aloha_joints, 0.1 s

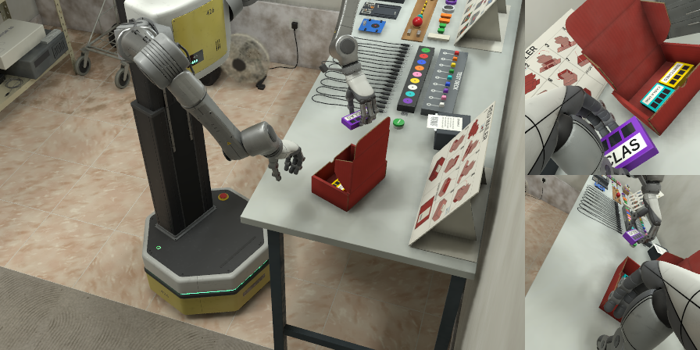R joints 109 50 -145 111 31 18 47, 553 -118 977, 0 0 -100, 1 100 0, 32, tips 15 27 134, 24 74 136, 6 75 135, -11 75 131. L joints 92 75 -132 127 8 -35 106, 551 267 952, 0 0 -100, -96 29 0, 47, tips 13 -18 134, 25 -81 135, 7 -81 135, -11 -81 131. Torso joints 789. Base. Camera 1483 -1186 2240, -51 54 -67, 75 66 -4
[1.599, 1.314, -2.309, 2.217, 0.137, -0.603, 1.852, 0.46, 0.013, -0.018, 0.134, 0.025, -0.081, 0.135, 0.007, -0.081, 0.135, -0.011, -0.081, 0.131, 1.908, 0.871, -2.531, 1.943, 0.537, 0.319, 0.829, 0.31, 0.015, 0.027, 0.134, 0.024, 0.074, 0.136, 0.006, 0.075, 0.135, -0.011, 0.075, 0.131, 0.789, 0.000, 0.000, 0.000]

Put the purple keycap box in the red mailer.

[1.540, 1.287, -2.214, 2.262, 0.211, -0.739, 1.852, 0.31, 0.013, -0.030, 0.132, 0.025, -0.074, 0.134, 0.007, -0.078, 0.134, -0.011, -0.078, 0.131, 1.906, 0.871, -2.530, 1.942, 0.537, 0.319, 0.828, 0.31, 0.014, 0.027, 0.134, 0.024, 0.075, 0.136, 0.006, 0.075, 0.135, -0.011, 0.075, 0.131, 0.789, 0.000, 0.000, 0.000]
